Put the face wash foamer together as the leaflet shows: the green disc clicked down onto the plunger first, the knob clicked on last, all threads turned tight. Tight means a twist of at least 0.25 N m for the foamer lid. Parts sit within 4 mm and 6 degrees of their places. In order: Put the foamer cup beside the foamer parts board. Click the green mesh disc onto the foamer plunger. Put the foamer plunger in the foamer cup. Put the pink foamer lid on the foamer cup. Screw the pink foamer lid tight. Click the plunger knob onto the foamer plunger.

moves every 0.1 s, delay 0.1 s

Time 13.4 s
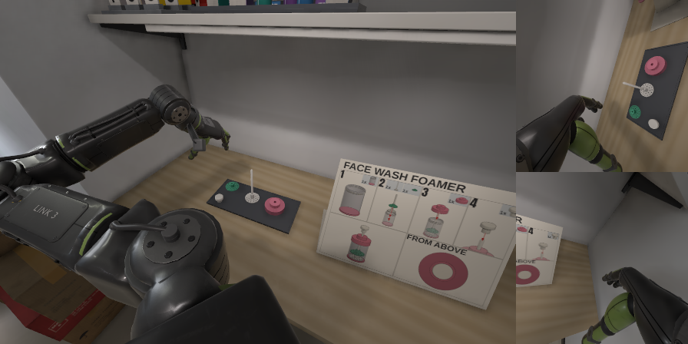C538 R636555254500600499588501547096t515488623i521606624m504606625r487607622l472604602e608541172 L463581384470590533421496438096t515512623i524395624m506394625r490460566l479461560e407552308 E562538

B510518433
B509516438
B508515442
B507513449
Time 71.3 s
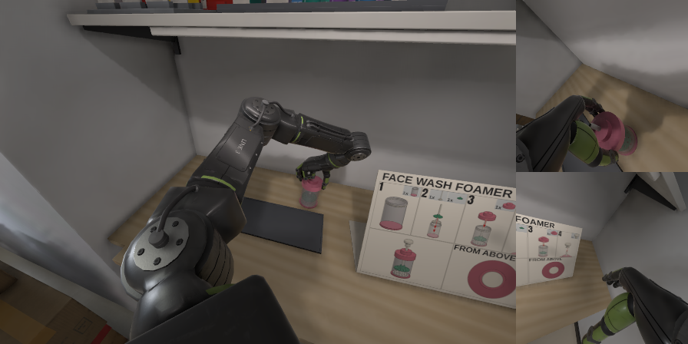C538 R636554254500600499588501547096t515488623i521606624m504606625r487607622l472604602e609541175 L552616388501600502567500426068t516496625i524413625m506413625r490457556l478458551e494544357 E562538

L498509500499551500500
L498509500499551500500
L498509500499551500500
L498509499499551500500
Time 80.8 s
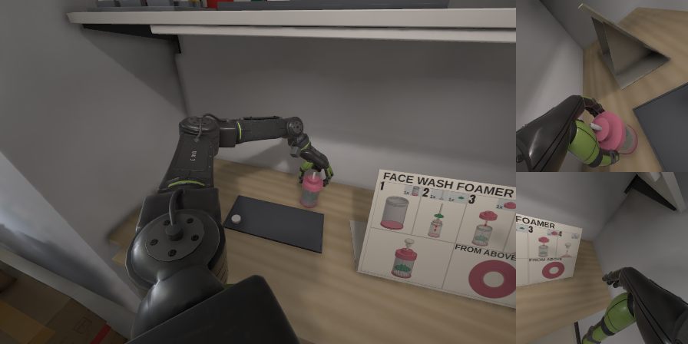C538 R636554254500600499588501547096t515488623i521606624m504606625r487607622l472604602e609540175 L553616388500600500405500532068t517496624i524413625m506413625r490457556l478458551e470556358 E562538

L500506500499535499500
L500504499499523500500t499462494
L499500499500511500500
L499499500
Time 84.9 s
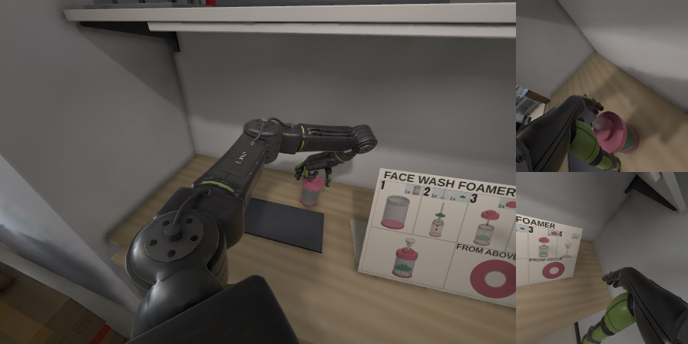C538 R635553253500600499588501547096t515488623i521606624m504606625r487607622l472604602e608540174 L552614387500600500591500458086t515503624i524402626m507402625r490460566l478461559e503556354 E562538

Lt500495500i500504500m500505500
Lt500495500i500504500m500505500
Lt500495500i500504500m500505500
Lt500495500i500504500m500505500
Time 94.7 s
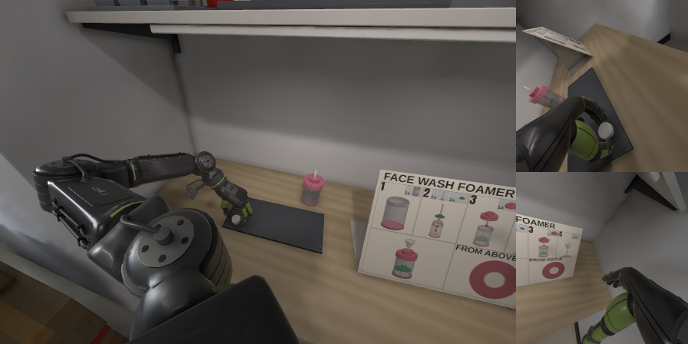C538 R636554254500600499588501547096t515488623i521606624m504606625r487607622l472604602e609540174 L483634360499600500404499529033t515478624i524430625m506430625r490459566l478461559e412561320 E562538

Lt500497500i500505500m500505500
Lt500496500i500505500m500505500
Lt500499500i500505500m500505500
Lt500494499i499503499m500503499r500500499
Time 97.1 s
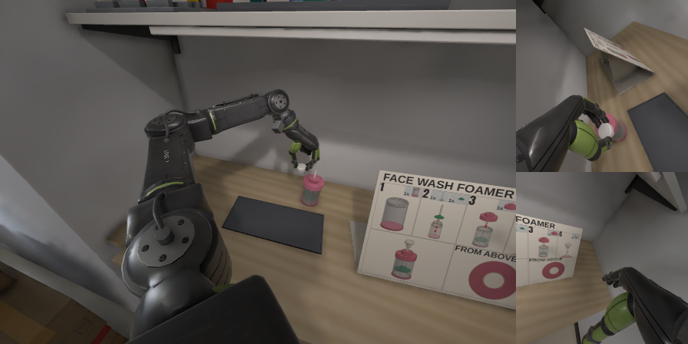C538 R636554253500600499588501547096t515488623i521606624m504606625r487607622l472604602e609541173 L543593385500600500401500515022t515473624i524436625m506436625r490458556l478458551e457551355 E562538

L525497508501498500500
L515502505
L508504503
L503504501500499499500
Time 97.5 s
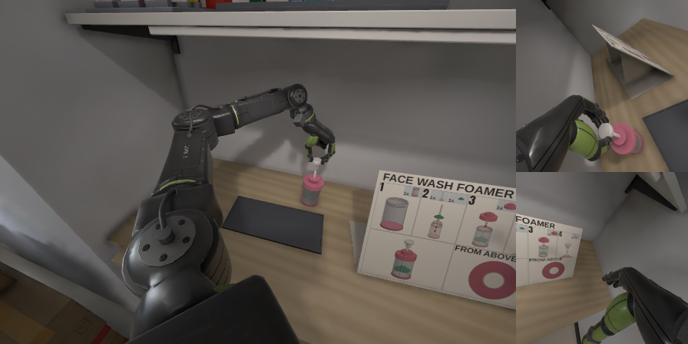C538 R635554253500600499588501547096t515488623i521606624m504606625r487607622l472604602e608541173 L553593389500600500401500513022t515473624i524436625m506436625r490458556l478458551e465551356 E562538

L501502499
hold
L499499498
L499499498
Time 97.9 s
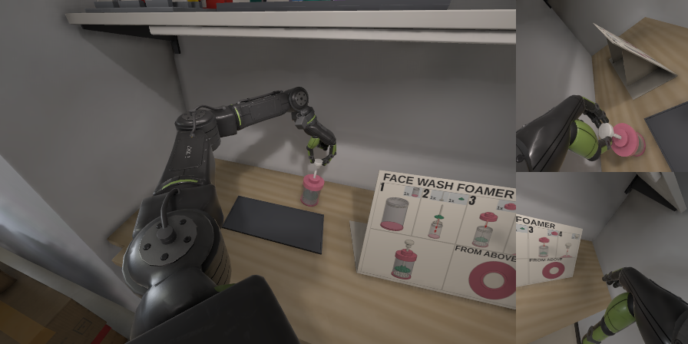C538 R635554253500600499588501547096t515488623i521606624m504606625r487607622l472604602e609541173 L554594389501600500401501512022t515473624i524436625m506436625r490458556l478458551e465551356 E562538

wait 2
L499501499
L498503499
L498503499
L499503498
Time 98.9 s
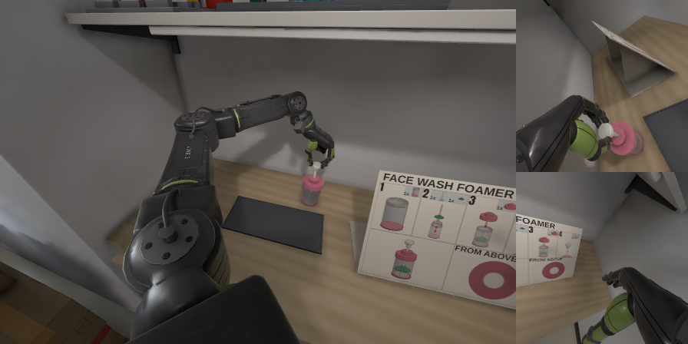C538 R635554253500600499588501547096t515488623i521606624m504606625r487607622l472604602e609541173 L553598389501600500401501513022t515473624i524436625m506436625r490458556l478458551e465552356 E562538

L499503499
L500503498
L500504498
L500504498
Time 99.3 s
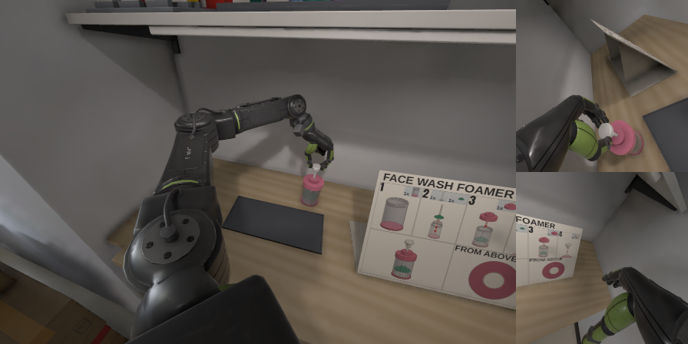C538 R635554253500600499588501547096t515488623i521606624m504606625r487607622l472604602e609541173 L553600389501600500401501512022t515473624i524436625m506436625r490458556l478458551e465553356 E562538

L499504498
L499504499
L499505499
L499507499
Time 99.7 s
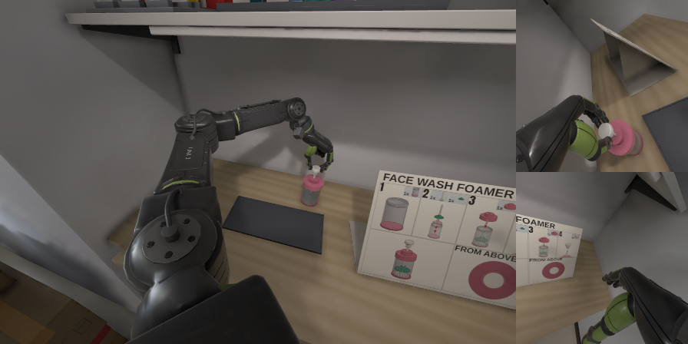C538 R636554253500600499588501547096t515488623i521606624m504606625r487607622l472604602e609541174 L553601389501600500401501512022t515473624i524436625m506436625r490458556l478458551e465553357 E562538

L499509499
L499511499
L500499500500500500500
L499498500500500501500
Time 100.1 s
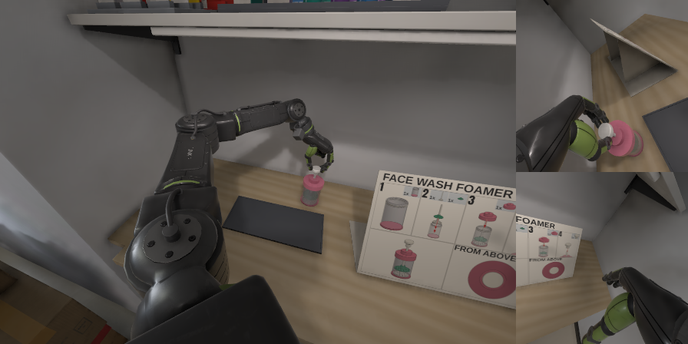C538 R636554254500600499588501547096t515488623i521606624m504606625r487607622l472604602e609541174 L554602390502600500401502512022t515473624i524437625m506436625r490458556l478458551e465553357 E562538

hold
hold
hold
hold
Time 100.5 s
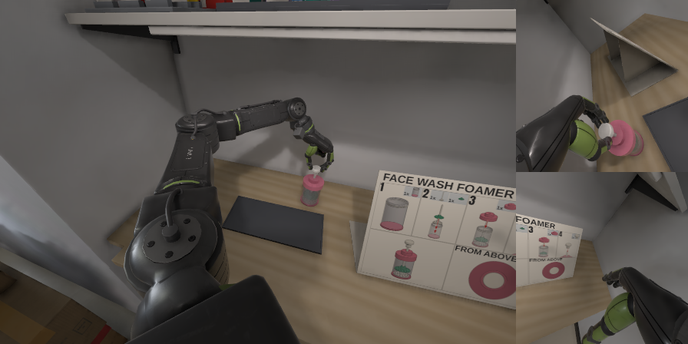C538 R635554254500600499588501547096t515488623i521606624m504606625r487607622l472604602e609541173 L554601389501600500401501512022t515473624i524436625m506436625r490458556l478458551e465553356 E562538

L498499498500500501500t503473490i498514495m500513494r500499500
Lt501489497i499505498m500505498
Lt500501500i500499500m500499500r500501500
L499497499t500503500i500497500m500497500r500501500
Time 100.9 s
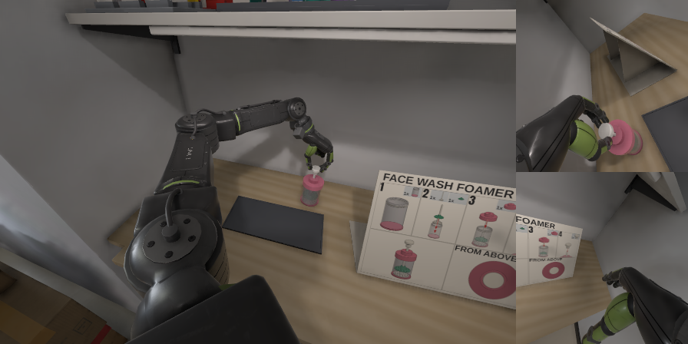C538 R636554254500600499588501547096t515488623i521606624m504606625r487607622l472604602e609541173 L553601389500600500401500512023t515474624i524436625m506436625r490457556l478458551e465553356 E562538

L499489499t500505500i500496500m500496500
L499480498t500514500i500485500m500484500r500501502l500500502
L498473495t500522500i499475500m500475500r500501506l501502505
L496469492t500518500i499480500m500480500l500501503
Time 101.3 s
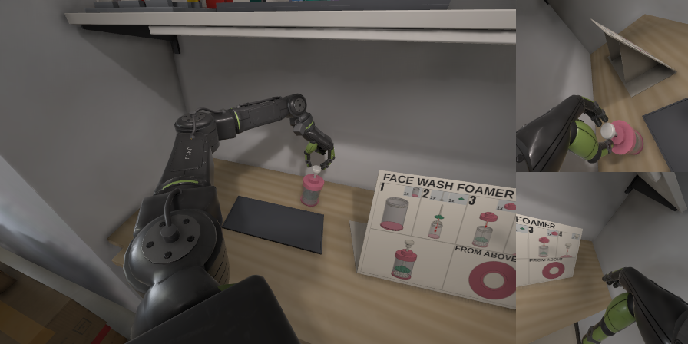C538 R635554253500600499588501547096t515488623i521606624m504606625r487607622l472604602e609541173 L553596389500600500401500512044t515483624i524425626m506425626r490459557l478458552e464552356 E562538

L492467485t500510500l501502505
L488468479r500500502l500501504
L487474479r500500502l501501503
L489480482r500500502l500500502
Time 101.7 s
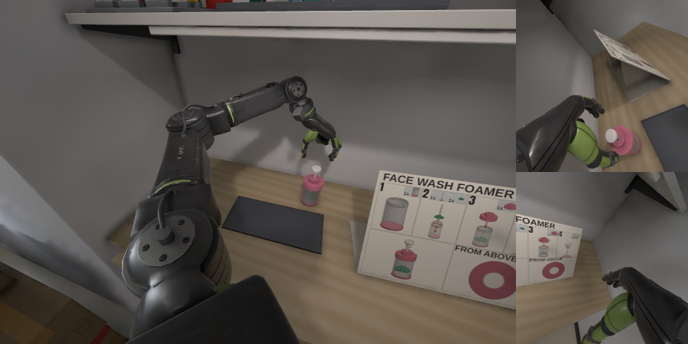C538 R635554253500600499588501547096t515488623i521606624m504606625r487607622l472604602e609541173 L549583382500600500401500512073t515498624i523410625m506409626r490460563l478461558e459550355 E562538

L493486487r500500502
L496490491r500500502l500500501
L497494494
L498496496
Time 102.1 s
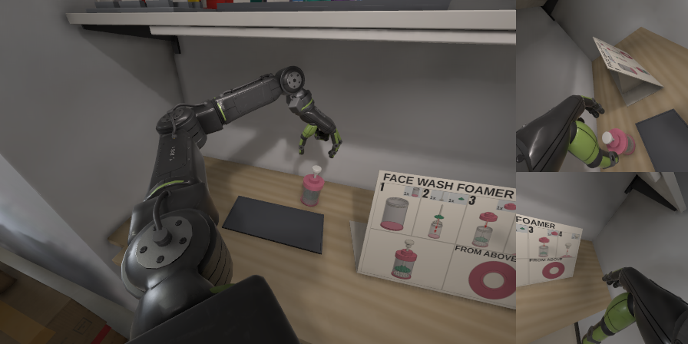C538 R636554254500600499588501547096t515488623i521606624m504606625r487607622l472604602e609541173 L546578378500600500401500512073t515498624i523410625m506409626r490460565l478461560e456550354 E562538

hold
L499498498
hold
hold
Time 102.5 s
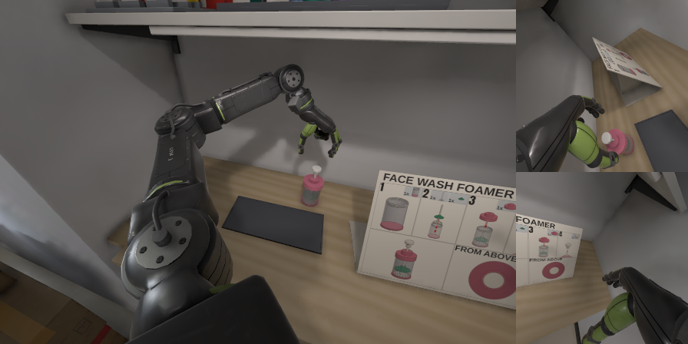C538 R636554254500600499588501547096t515488623i521606624m504606625r487607622l472604602e609541173 L546577378500600500401500512073t515498624i523410625m506409626r490460566l478461560e456550354 E562538

hold
hold
hold
hold
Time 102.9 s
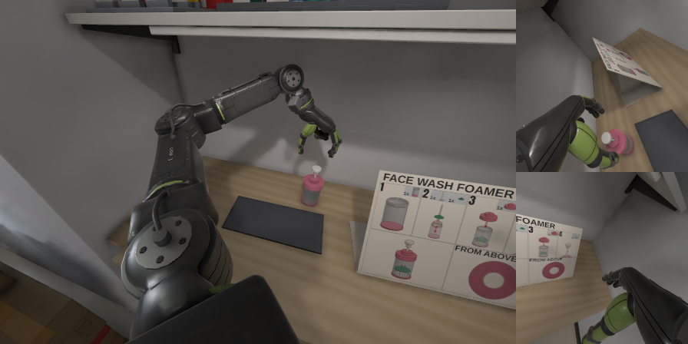C538 R636554253500600499588501547096t515488623i521606624m504606625r487607622l472604602e609541173 L546577378500600500401500512073t515498624i523410625m506409626r490460566l478461560e456550354 E562538

hold
hold
hold
hold
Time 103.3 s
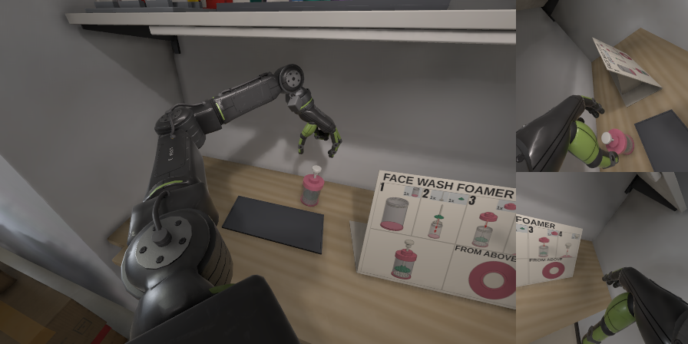C538 R636554253500600499588501547096t515488623i521606624m504606625r487607622l472604602e609541173 L546577378500600500401500512073t515498624i523410625m506409626r490460566l478461560e456550354 E562538

done
